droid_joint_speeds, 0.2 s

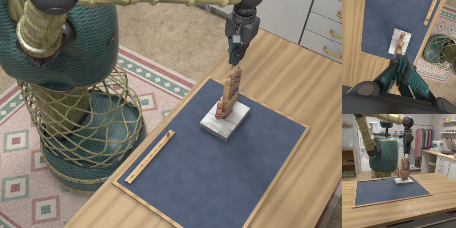R joints 149 22 43 97 -37 -74 -36, 704 -78 294, 0 1 -100, -99 17 0, 1. Torso joints 467. Camera 911 -982 1168, -26 56 -79, 90 43 1

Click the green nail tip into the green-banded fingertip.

[-0.02, 0.01, -0.02, 0.03, -0.02, 0.05, 0.00, 1.00, 0.000]
